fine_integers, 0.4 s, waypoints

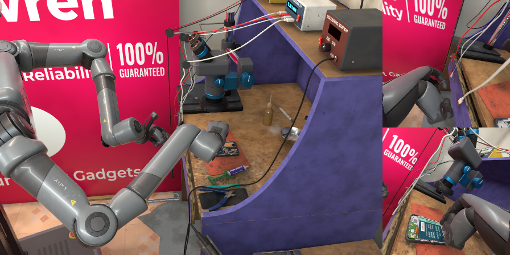R 660 -184 162, 30 37 -88, 63 62 47, 0, tips 24 44 81, 24 48 124, 6 44 75, -13 41 67. L 558 -27 81, 69 -25 -68, -14 -97 21, 10, tips 17 -28 107, 26 -65 109, 6 -44 75, -13 -40 67. Base. Camera 184 -990 887, 35 73 -58, 90 -43 0
66024,-18406,16175,11168,26987,6995,0,2383,4369,8058,2352,4766,12397,560,4408,7512,-1313,4056,6680,55759,-2652,8073,26723,-737,11088,997,1730,-2794,10741,2560,-6505,10909,560,-4378,7483,-1311,-4037,6683,0,0,0

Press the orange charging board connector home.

61966,-16460,13175,11151,26987,6919,0,2406,4325,8035,2367,4722,12421,560,4407,7500,-1294,3983,6728,55779,-2707,8065,26664,-666,11022,971,1737,-2781,10745,2546,-6521,10916,560,-4380,7494,-1317,-4036,6694,1,0,4
